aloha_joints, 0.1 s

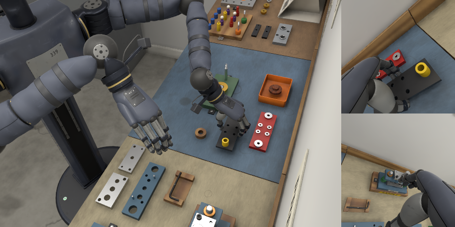R joints 103 10 -76 85 -115 97 -110, 573 37 312, 0 0 -100, 100 0 0, 96, tips 15 -12 123, 21 106 124, 4 106 125, -13 107 122, -28 104 102. L joints 89 61 -108 104 45 -61 83, 578 345 32, 2 1 -100, -92 -39 -2, 49, tips 15 -14 124, 24 -79 125, 7 -79 125, -10 -40 60, -21 -40 55. Torso joints 713. Camera 1002 -218 915, -54 40 -74, 68 73 -10
[1.555, 1.066, -1.888, 1.811, 0.780, -1.072, 1.453, 0.52, 0.015, -0.014, 0.124, 0.024, -0.079, 0.125, 0.007, -0.079, 0.125, -0.010, -0.040, 0.060, -0.021, -0.040, 0.055, 1.795, 0.174, -1.321, 1.480, -2.002, 1.691, -1.915, 1.00, 0.015, -0.012, 0.123, 0.021, 0.106, 0.124, 0.004, 0.106, 0.125, -0.013, 0.107, 0.122, -0.028, 0.104, 0.102, 0.713]

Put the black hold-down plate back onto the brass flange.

[1.565, 1.074, -1.883, 1.821, 0.789, -1.081, 1.443, 0.36, 0.019, -0.058, 0.110, 0.021, -0.055, 0.120, 0.006, -0.056, 0.118, -0.010, -0.041, 0.058, -0.021, -0.041, 0.053, 1.796, 0.175, -1.320, 1.482, -2.002, 1.692, -1.914, 1.00, 0.015, -0.012, 0.123, 0.021, 0.106, 0.124, 0.004, 0.106, 0.125, -0.013, 0.107, 0.122, -0.028, 0.104, 0.102, 0.713]
